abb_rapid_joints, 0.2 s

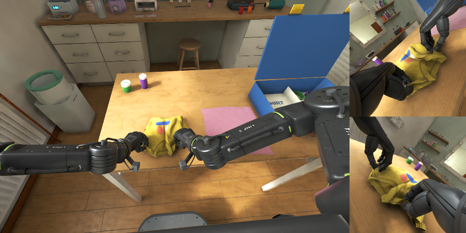R joints 81 40 -122 133 3 -63 103, 402 -41 17, 17 18 -97, 89 38 23, 0, tips 13 37 101, 17 48 104, 3 49 104, -10 47 103, -23 48 92. L joints 70 55 -108 135 10 -56 85, 398 94 14, 10 -16 -98, -91 39 -15, 0, tips 14 -37 102, 17 -49 105, 4 -49 104, -11 -46 102, -23 -47 92. Torso joints 677. Base. Camera 128 -6 541, 62 -5 -79, -8 -100 0
T_ROB_R: MoveAbsJ [81.3,39.9,-121.6,133.0,2.7,-63.0,103.4], vmax, fine, tool0;
T_ROB_R: g_MoveTo 0.0;
T_ROB_R: Set_thumb [13.5,36.7,101.2];
T_ROB_R: Set_index [17.4,48.2,104.1];
T_ROB_R: Set_middle [3.1,49.4,104.1];
T_ROB_R: Set_ring [-10.3,46.7,102.7];
T_ROB_R: Set_little [-23.1,47.8,92.1];
T_ROB_L: MoveAbsJ [70.4,55.1,-108.3,135.1,9.9,-55.7,85.5], vmax, fine, tool0;
T_ROB_L: g_MoveTo 0.0;
T_ROB_L: Set_thumb [13.8,-36.8,101.7];
T_ROB_L: Set_index [17.3,-49.2,104.9];
T_ROB_L: Set_middle [3.7,-48.9,103.8];
T_ROB_L: Set_ring [-10.5,-45.9,101.9];
T_ROB_L: Set_little [-23.5,-47.3,92.1];
Set_torso [677.1];
Set_base [0.0,0.0,0.0];

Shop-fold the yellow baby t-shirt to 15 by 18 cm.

T_ROB_R: MoveAbsJ [81.4,39.9,-121.4,133.3,3.0,-63.6,103.5], vmax, fine, tool0;
T_ROB_R: Set_thumb [14.5,44.4,98.1];
T_ROB_R: Set_index [17.2,42.0,101.9];
T_ROB_R: Set_middle [4.1,45.4,103.1];
T_ROB_R: Set_ring [-10.3,44.7,101.6];
T_ROB_R: Set_little [-23.1,46.8,92.1];
T_ROB_L: MoveAbsJ [70.4,55.2,-108.3,135.1,9.9,-55.6,85.5], vmax, fine, tool0;
T_ROB_L: Set_thumb [14.9,-45.8,97.7];
T_ROB_L: Set_index [17.0,-40.8,101.5];
T_ROB_L: Set_middle [4.0,-46.6,103.0];
T_ROB_L: Set_ring [-10.5,-44.9,101.9];
T_ROB_L: Set_little [-23.5,-46.5,92.1];
Set_base [0.0,0.2,0.0];
